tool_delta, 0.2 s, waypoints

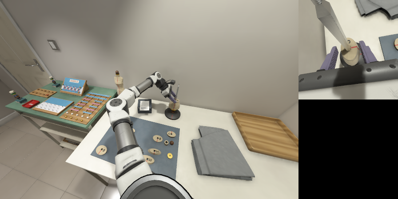R 196 486 583, 68 71 -19, -26 0 -97, 55. Base. Head 9 40. Camera 654, 0 65 76, 100 0 0

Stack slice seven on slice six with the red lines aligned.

R502501469 B500500500
